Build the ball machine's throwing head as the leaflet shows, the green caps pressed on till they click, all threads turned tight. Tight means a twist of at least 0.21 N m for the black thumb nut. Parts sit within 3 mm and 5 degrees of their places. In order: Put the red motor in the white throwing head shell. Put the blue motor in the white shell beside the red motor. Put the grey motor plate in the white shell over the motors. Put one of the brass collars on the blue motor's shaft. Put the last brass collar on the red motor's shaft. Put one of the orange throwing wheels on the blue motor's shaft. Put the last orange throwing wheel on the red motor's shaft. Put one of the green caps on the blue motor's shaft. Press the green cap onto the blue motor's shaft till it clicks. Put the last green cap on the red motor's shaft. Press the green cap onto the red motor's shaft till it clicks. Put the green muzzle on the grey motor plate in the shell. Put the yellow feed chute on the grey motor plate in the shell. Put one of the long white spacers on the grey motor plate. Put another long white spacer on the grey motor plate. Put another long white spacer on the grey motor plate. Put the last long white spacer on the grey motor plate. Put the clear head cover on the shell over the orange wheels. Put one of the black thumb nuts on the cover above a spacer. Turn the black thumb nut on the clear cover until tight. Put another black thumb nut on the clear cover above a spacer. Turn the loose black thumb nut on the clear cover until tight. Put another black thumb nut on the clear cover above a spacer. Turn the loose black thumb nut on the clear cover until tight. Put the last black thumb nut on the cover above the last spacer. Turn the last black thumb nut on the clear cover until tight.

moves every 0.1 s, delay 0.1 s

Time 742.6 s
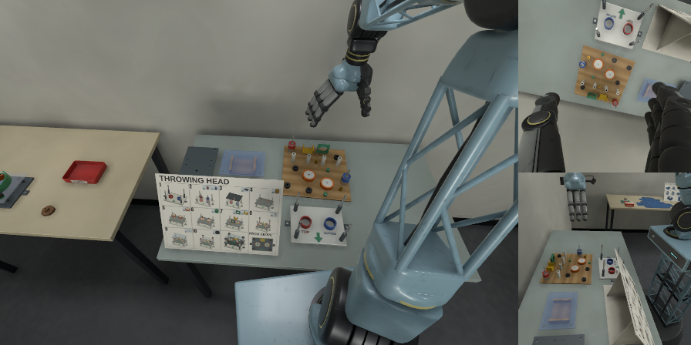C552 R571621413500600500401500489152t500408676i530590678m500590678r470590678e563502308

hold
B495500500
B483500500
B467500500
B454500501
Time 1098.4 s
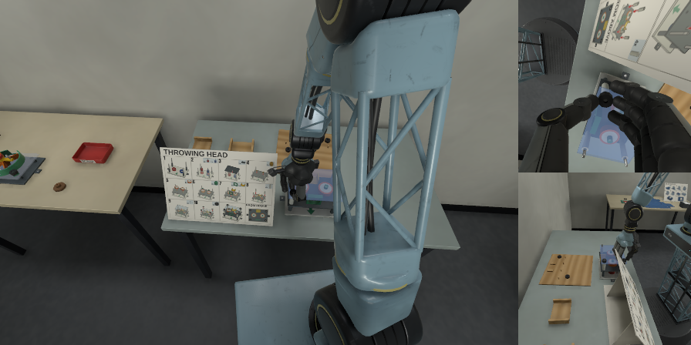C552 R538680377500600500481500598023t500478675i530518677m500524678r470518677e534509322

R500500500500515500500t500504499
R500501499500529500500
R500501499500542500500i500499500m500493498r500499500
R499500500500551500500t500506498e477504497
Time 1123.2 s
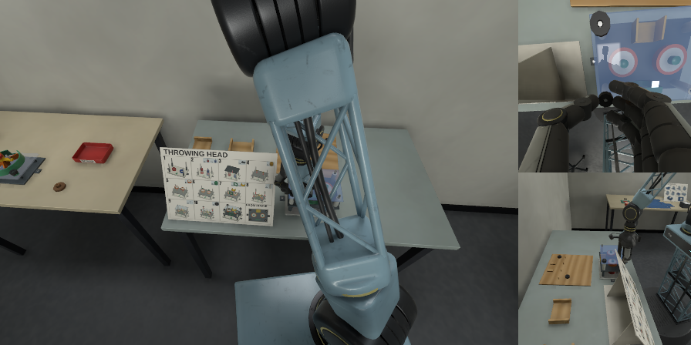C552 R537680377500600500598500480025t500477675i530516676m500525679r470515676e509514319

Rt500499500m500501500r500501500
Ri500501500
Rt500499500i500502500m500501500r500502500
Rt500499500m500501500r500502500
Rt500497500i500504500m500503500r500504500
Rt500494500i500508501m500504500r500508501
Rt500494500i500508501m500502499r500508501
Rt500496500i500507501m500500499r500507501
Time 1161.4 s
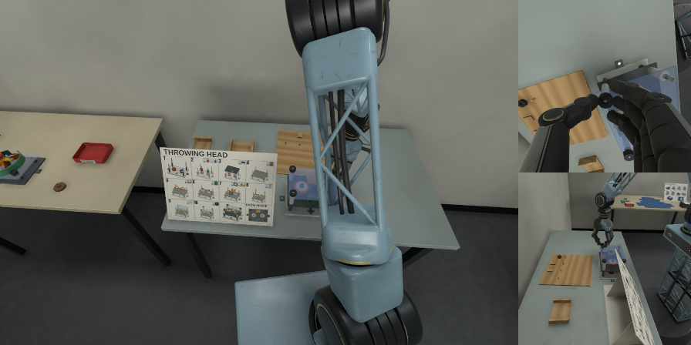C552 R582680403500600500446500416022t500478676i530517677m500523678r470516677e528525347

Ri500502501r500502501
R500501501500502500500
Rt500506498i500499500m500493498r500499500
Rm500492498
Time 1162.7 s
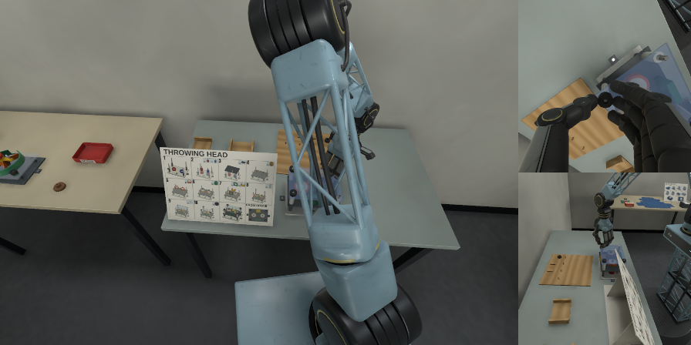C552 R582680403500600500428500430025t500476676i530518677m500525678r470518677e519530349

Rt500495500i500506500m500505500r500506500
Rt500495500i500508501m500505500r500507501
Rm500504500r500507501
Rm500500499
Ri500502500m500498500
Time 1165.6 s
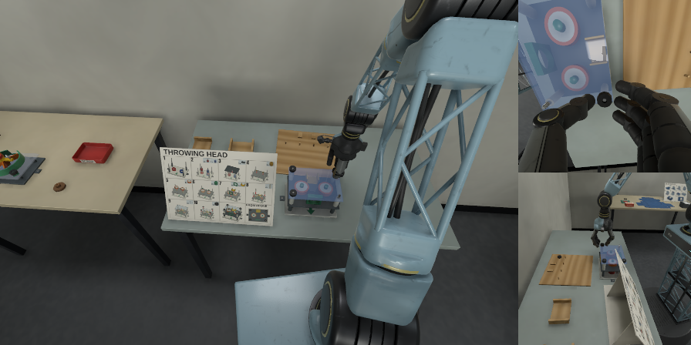C552 R583679403501600500518500598033t500471676i530527678m500527678r470527678e566517337

R501500500500446501500
R501500500500446501500
R501500500500446500500
R500500501500446500500
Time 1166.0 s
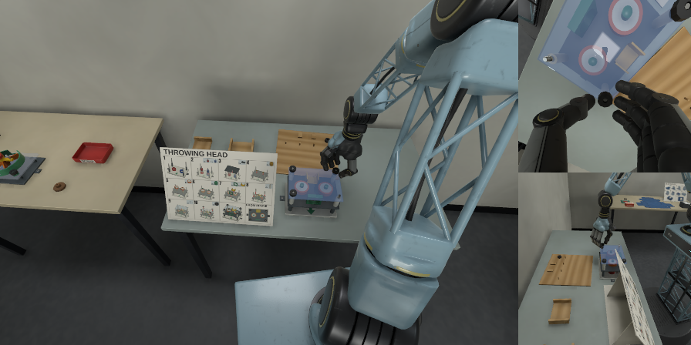C552 R583680402500600500442500581033t500471676i530527678m500527678r470527678e575517335

R499500501500446500500
R500500501500447500500
R500500500500448500500
R499500500500449501500
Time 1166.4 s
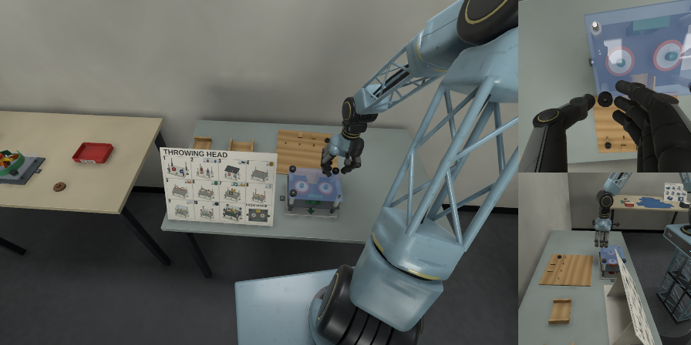C552 R583680403501600500401501516033t500471676i530527678m500527678r470527678e585518333

R499500500500449501500
R500500500500448500500
R500500500500448500500
R499500500500448500500
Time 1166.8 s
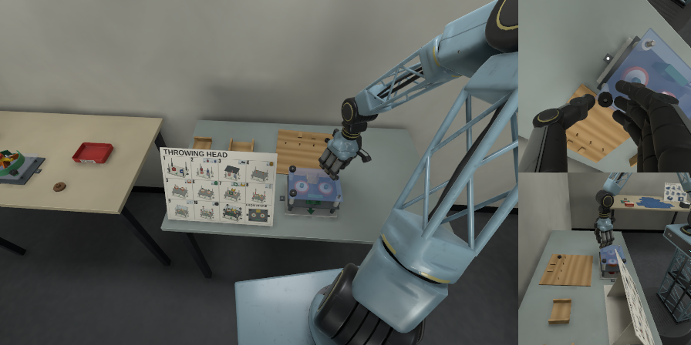C552 R583680403500600500417500444033t500471676i530527678m500527678r470527678e595521331

R499500500500448501500
R499500500500449501500
R500500499500450500500
R500500500501452500500
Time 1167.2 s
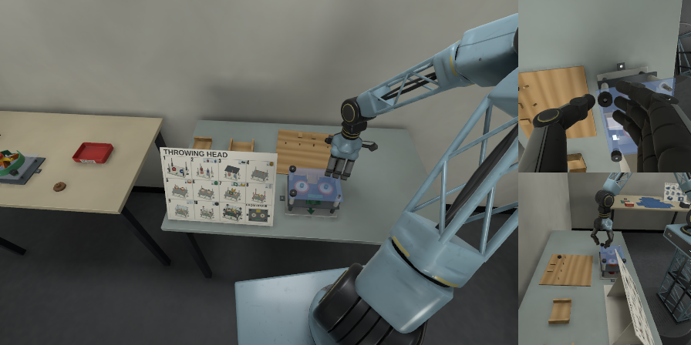C552 R582680403500600500479500402033t500471676i530527678m500527678r470527678e606525329

R500500499500458500500e533517494
R500500499500468500500e540524493
R501500500500482501500
hold
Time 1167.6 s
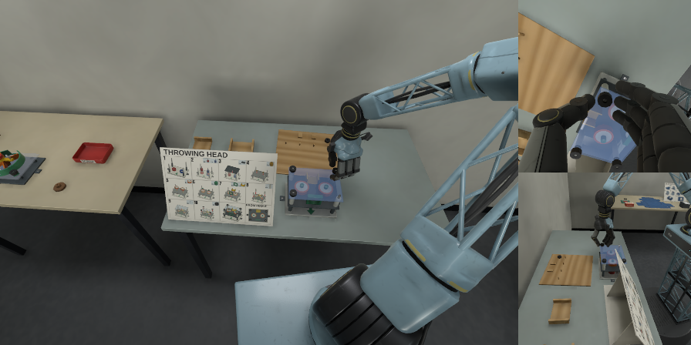C552 R582680403500600500533500406033t500471676i530527678m500527678r470527678e619532326

hold
hold
hold
hold
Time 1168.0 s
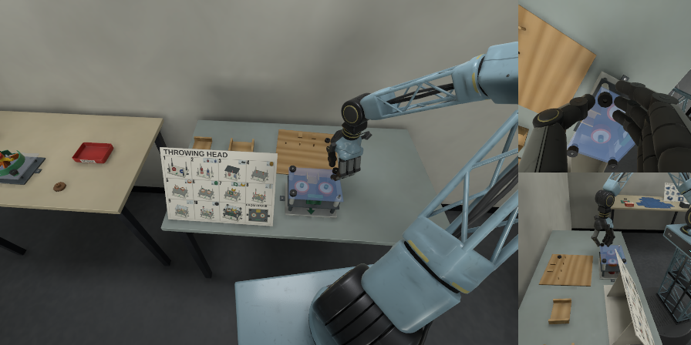C552 R582680403500600500535500406033t500471676i530527678m500527678r470527678e622534326

hold
Rt500504500i500497500m500496500r500497500
R500501500t500505500i500495500m500494500r500495500
Rt500505500
Rt500505500i500495500m500495500r500495500
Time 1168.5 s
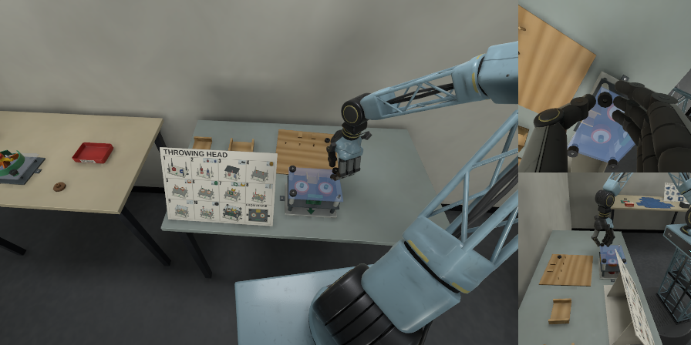C552 R582680403500600500535500406028t500473676i530525678m500525678r470525678e622534326

Rt500502499i500500499m500498499r500499500
Rt500506498i500499499m500496498r500499499
Rt500510496i500497498m500494497r500497498
hold
Rt500510496i500496499m500492498r500496499
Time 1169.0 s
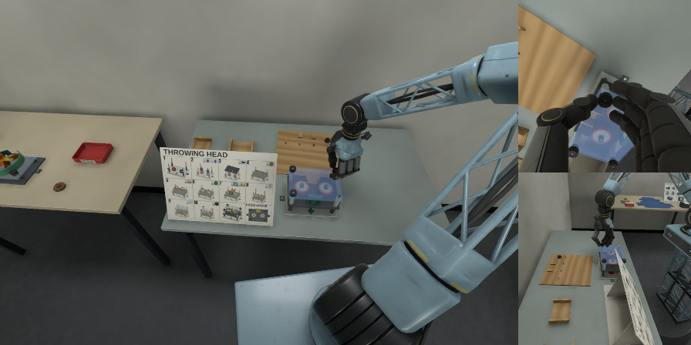C552 R582680403500600500535500406023t500477675i530520677m500524678r470520677e622534326

R500500499500499500500m500491498
Rt500509497
Rt500510497i500499500
R500500499500506500500i500499500m500490497r500499500
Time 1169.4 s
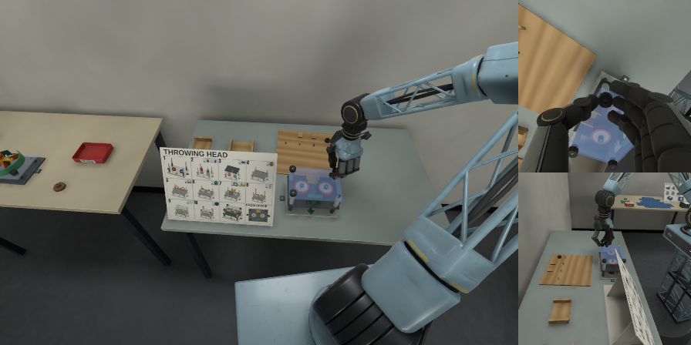C552 R582680403500600500536500407022t500478675i530517676m500523678r470517676e622534326

R500500499500517500500
R500500499500530499500i500499500e486490502
R500500499500541499500t500510496r500499500
R500500500500548500500i500499500
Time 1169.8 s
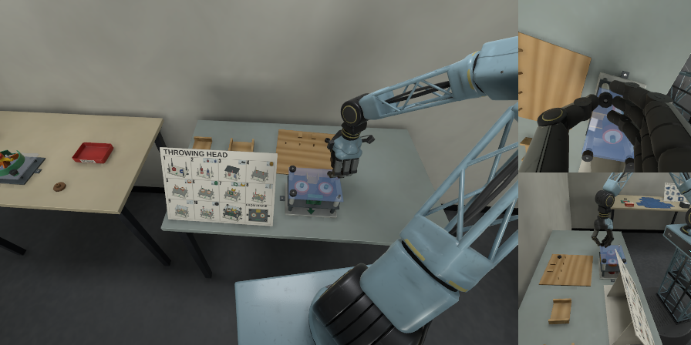C552 R582680403500600500497500400022t500478675i530516676m500523678r470516676e616531327

R500500500500550500500
R500500500500550500500
R500500499500551500500t500510497m500489497
R500499499500552500500
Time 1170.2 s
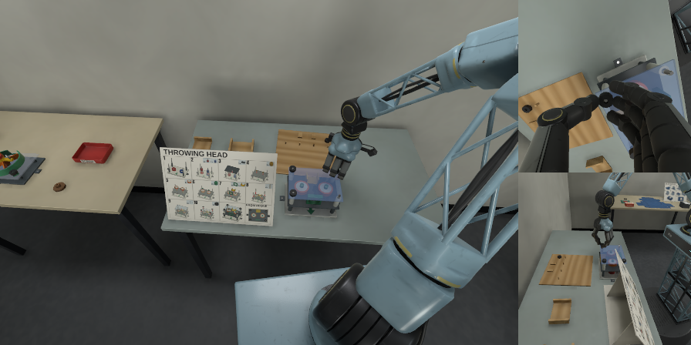C552 R582680403500600500438500422021t500479675i530516676m500523678r470516676e608526328

R500500499500552500500
R500500500500552500500
R500500500499552500500
R499500500499552500500i500499500r500499500
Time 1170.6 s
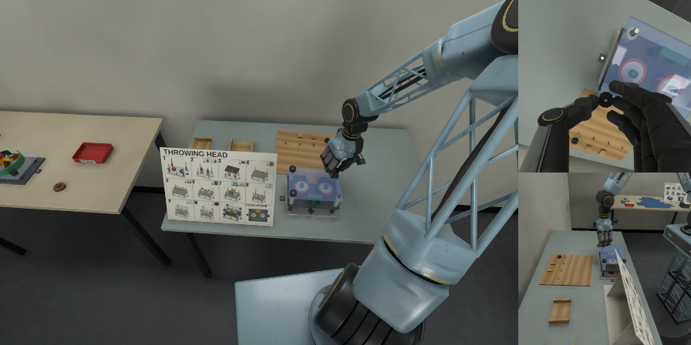C552 R583680403500600500401500486021t500479675i530516676m500523678r470516676e597522330

R499500500500552500500
R499500500500552500500
R499500500500552500500
R499500500500552500500t500509497i500501500r500501500
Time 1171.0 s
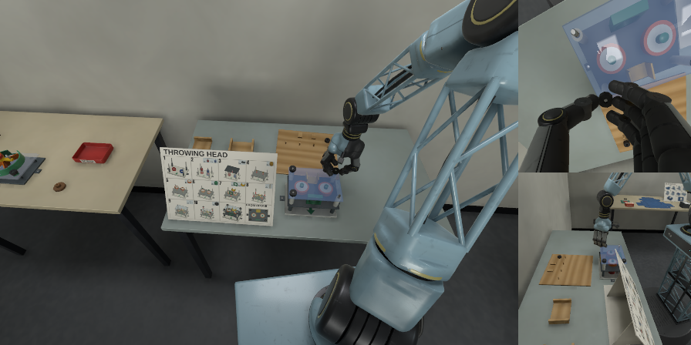C552 R583680403500600500419500559021t500479675i530515676m500523678r470515676e587519333

R499500500500553499500m500490497
R499500500500554499500t500508498i500501501e478497505
R499500500500555500500
R500500500500555500500t500509497
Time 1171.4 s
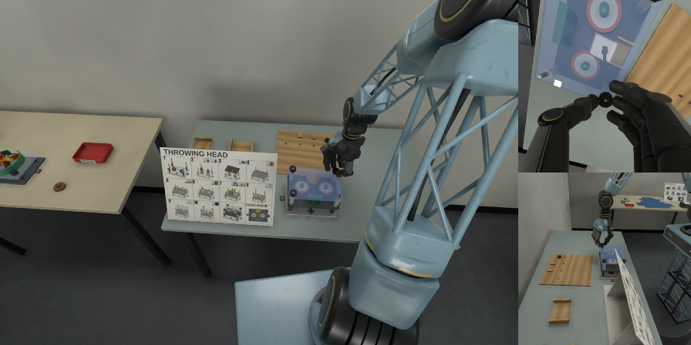C552 R583680402500600500484500599021t500478676i530516676m500523678r470516676e577517334

R499500501500554500500
R499500501500554500500t500507498i500501500m500492498r500501501
R500500501500554500500t500506498r500502501
R500500501500554500500t500505498i500502500m500493498
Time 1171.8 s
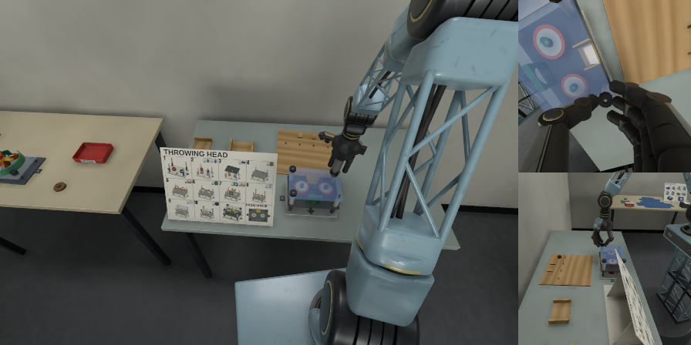C552 R582680402500600500560500580022t500478676i530516677m500523678r470516676e567517337

R499500501500555500500
R500500501499555499500t500505498r500501500
R500500501499554499500t500506498m500492498
R499501501500553499500t500508497i500499500r500499500
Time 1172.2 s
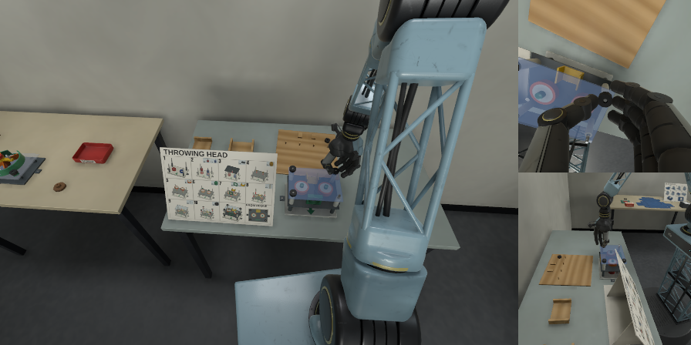C552 R582680402500600500600500503022t500478676i530518677m500523678r470518677e555517339

R500500500500552500500t500509497i500498500m500491498
R500500500500552500500
R500500500500552500500m500490497
R500500500500552499500
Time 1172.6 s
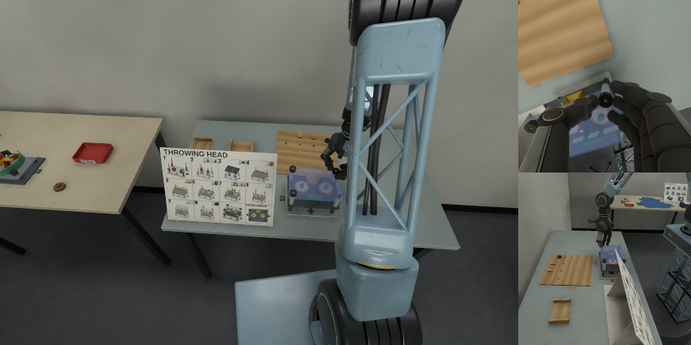C552 R582680403500600500580500440021t500479675i530516677m500523679r470517677e548519341

R500501500499551499500t500506498m500492498
R500500500499551500500t500505498i500501500r500501500e478508506
R500500500500552500500t500504499
R501501500500552500500i500502500m500493498
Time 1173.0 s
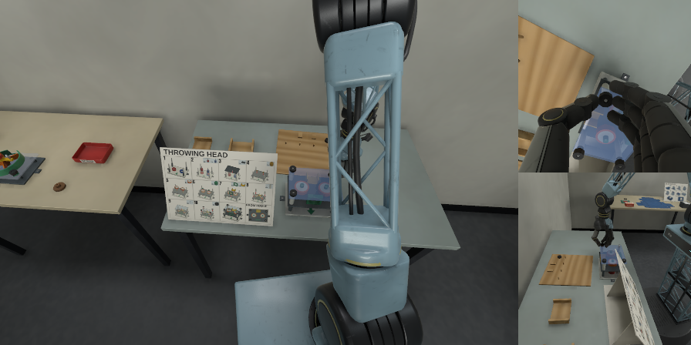C552 R582680403500600500508500400021t500478676i530517677m500523679r470517677e535522344

R500501500499552500500m500492497
R500501500499551499500m500492498
R500501499500543499500e464517509
R500501499500533500500t500506498i500499500e459523511
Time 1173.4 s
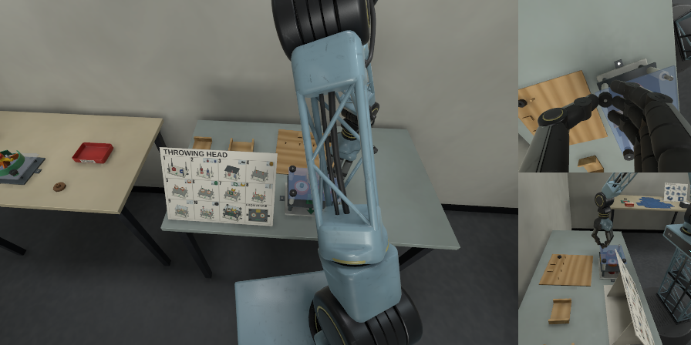C552 R582680403500600500446500416022t500478676i530518677m500523679r470517677e526526347

R500501500500518500500
hold
hold
Rt500505499i500501501
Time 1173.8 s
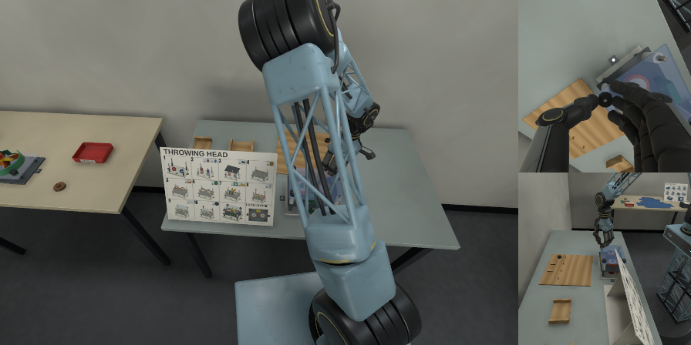C552 R582680403500600500428500430021t500478676i530517677m500522679r470517677e516532350

R500500500t500503499m500495498r500501500
R500500500500500500500t500501500i500501500m500498500
Rt500500499i500499499m500501500
Rt500499500i500500499
Rt500499500i500501500m500501500r500501500
Rt500499500i500502500m500501500r500502500
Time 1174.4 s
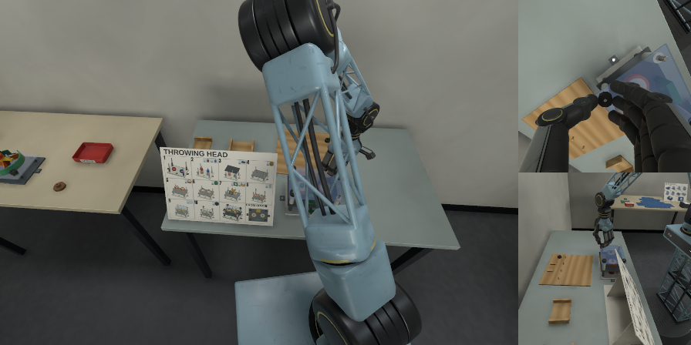C552 R582680403500600500428500430025t500476676i530518677m500524679r470519677e516532349

Rt500497500i500504500m500503500r500504500
Rt500493500i500507501m500505500r500506501
Ri500507501m500503499r500506501
Rt500496500r500505501
Rt500499500i500503501
Rr500502500
